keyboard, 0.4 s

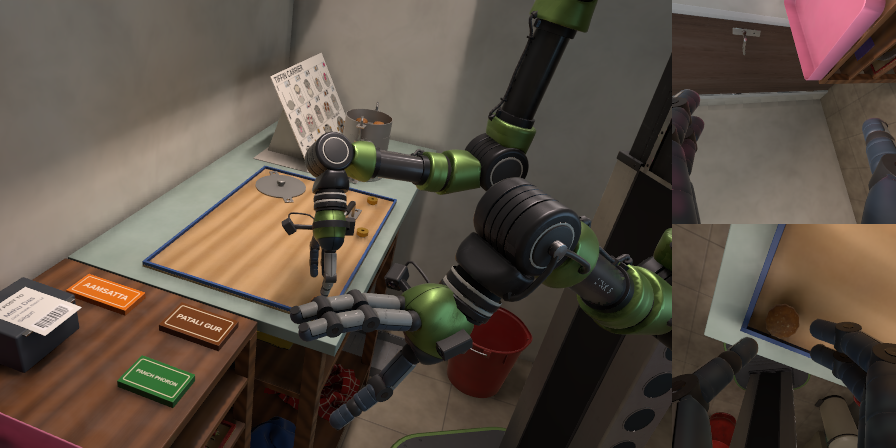R 45 590 824, 1 100 0, -19 0 98, 42, tips 0 -30 146, 12 29 146, -12 29 147. L 37 370 367, -87 34 -36, 31 94 13, 126, tips 0 75 145, 12 -74 147, -12 -74 147. Base. Camera 663, 6 49 87, 99 -12 0

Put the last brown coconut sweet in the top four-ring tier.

R> f17 x1
